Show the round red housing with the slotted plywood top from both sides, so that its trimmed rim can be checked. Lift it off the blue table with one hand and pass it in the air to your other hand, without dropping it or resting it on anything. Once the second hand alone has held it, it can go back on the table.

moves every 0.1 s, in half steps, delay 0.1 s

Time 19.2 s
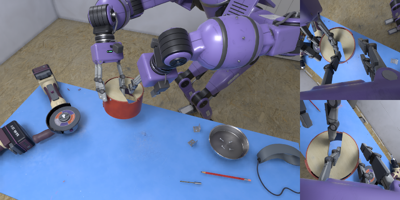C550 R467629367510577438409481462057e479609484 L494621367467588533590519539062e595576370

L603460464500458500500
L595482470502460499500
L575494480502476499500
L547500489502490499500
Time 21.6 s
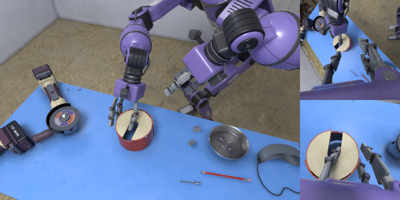C550 R473663359477584452411501545057e490622473 L520611357457588521573520566062e622588367

R502510499
R502506499
hold
hold
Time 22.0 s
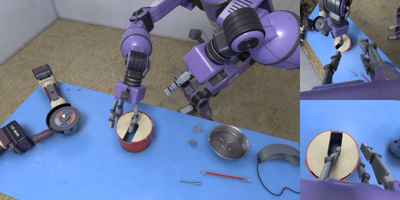C550 R473665359476584452411501545057e490623473 L520611358457588521573520566062e622588367

R499502498500500500500
hold
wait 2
R500500500499500498515
hold
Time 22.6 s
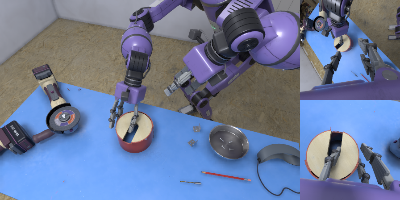C550 R473665359476584452411500545057e491623473 L520611357457588521573520566062e622588367

hold
hold
hold
R500500500
hold
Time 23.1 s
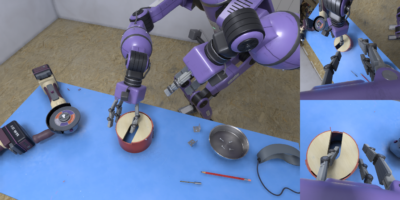C550 R473665359476584452411500545072e490623473 L520611357457588521573520566062e622588367

R502494506499500498500
R507484512
R510468520
R512452529
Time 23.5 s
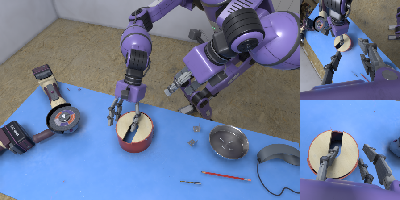C550 R474664360477584451411501545072e489623474 L520611357457588521573520566062e622588367

R520440543
R527432558
R533438576502500499500
R537456588
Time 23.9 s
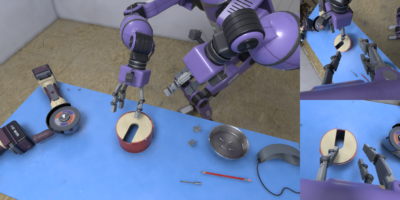C550 R479651370476584451411501545072e482620481 L520611357457588521573520566062e622588367

R532480578
R524494557
R514500532
hold
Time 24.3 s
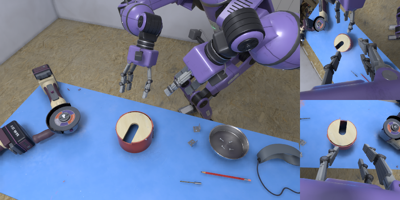C550 R486645386476584451411502545072e475620492 L520611357457588521573520566062e622588367

R501500502
hold
hold
R500502500
hold
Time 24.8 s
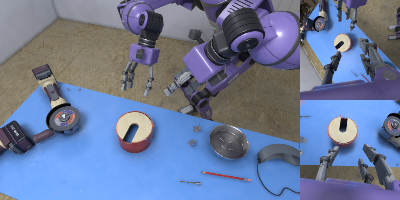C550 R486645387477584451411502545072e475620493 L520611357457588521573520566062e622588367

hold
hold
hold
hold
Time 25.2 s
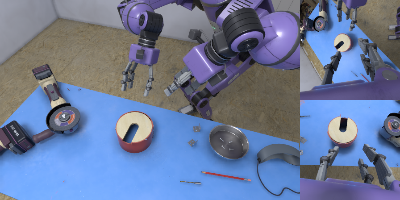C550 R486645387477584452411502545072e475620493 L520611357457588521573520566062e622588367

hold
hold
hold
hold
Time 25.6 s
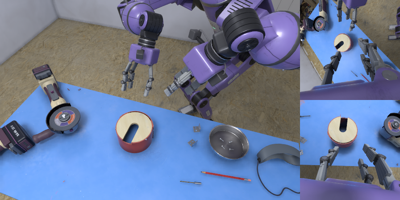C550 R486645387477584452411502545072e475620493 L520611357457588521573520566062e622588367

done
